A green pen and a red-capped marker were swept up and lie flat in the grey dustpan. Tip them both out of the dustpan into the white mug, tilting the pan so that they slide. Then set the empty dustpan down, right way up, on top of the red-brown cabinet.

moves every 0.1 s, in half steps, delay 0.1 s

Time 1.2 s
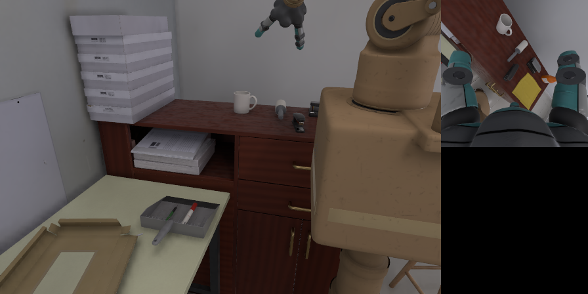C523 R550504508496566575598487516133t500420620i570540620m430540620e602407402

hold
R494502500500496498500t500504500i497498500m503498500
R482504500498492494500t500507500i494496500m506496500
R460512502494482488500t500510500i491495500m509495500
R436520501492468480500t500511499i491495499m509495499
R416528499492458474500t500511499i491495499m509495499
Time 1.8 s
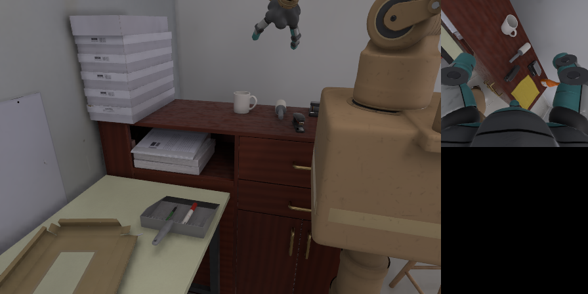C523 R544506508493568573594481527122t500428620i562536620m438536620e600406405

R402536493490450470500t500511499i491495499m509495499
R396540487490446470500t500511500i491495500m509495500
R394544479492444470500t500511500i490494500m510494500
R396548473494444470500t500511500i489494500m511494500
R398550467494442472500t500508500i493496500m507496500
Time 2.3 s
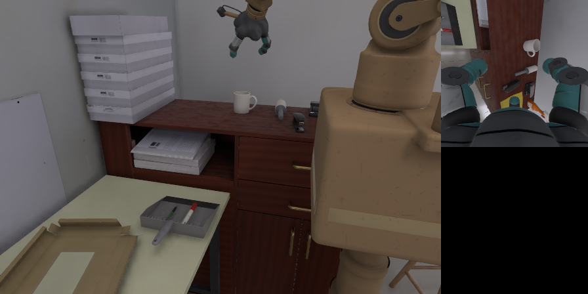C523 R514518503480577561557459571088t500446619i548527620m453527620e581407423

R400554461494442474500t500508499i490494499m510494499
R402556455494442474500t500501500i499500500m501500500
R404558447496440476500t500502500i498499500m502499500
R408560441496440478500t500507499i492495498m508495498
R413562437498440478500t500516496i481489493m519489493
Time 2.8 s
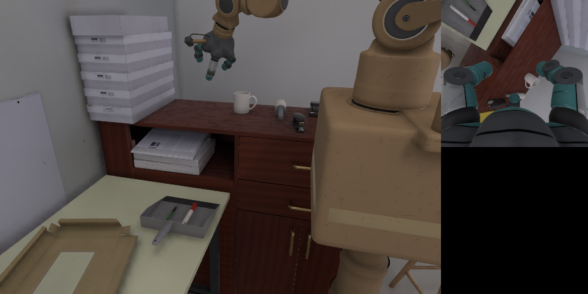C523 R490532491471584546506453588076t500452619i542524619m458524619e564413431

R417564431498438480500t500501500i498499500m502499500
R423566427498438480500t500495502i505503502m495503502
R427568423500438482500
R433570419500440484500t500496501
R441570412500440484500
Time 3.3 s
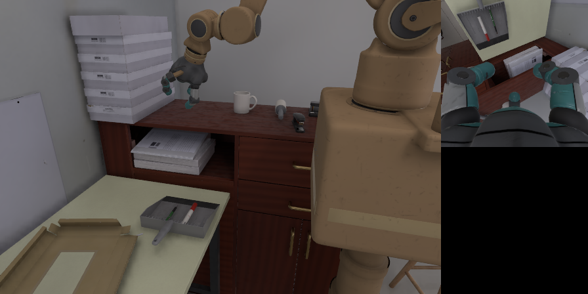C523 R467553468466590527444457571070t500454620i539523620m461523620e540427433

R447570410500438486500
R453570410500440488500
R461564416500446490500
R471554426500452492500
R484540446500466494500
